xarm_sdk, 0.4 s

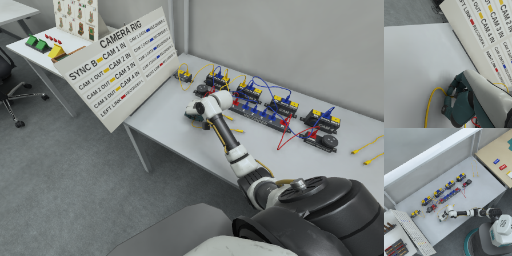R 532 -319 780, 16 -20 -97, 77 64 0, 0, tips 18 38 105, 19 55 106, 7 45 69, -10 41 60, -22 40 54. Base. Head -29 50. Camera 89 -41 1402, 52 -31 -80, -48 -88 3
arm.set_servo_cartesian([531.8, -319.2, 780.0, -179.9, 15.2, 129.6])
arm.set_gripper_position(0)
arm.move_thumb(18.0, 37.7, 104.9)
arm.move_index(19.2, 55.3, 106.4)
arm.move_middle(6.6, 44.6, 68.7)
arm.move_ring(-9.8, 40.7, 60.0)
arm.move_little(-21.7, 40.2, 54.5)
base.move(0.0, 0.0, 0.0)
head.move(-28.6, 49.7)

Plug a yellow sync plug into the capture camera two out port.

arm.set_servo_cartesian([531.8, -319.0, 779.8, -179.9, 15.2, 129.6])
arm.set_gripper_position(72)
arm.move_thumb(17.7, 30.7, 106.2)
arm.move_index(17.8, 63.4, 107.4)
arm.move_middle(6.6, 43.4, 74.2)
arm.move_ring(-9.8, 40.6, 65.9)
arm.move_little(-21.7, 40.0, 57.8)
base.move(0.0, 0.1, 0.0)
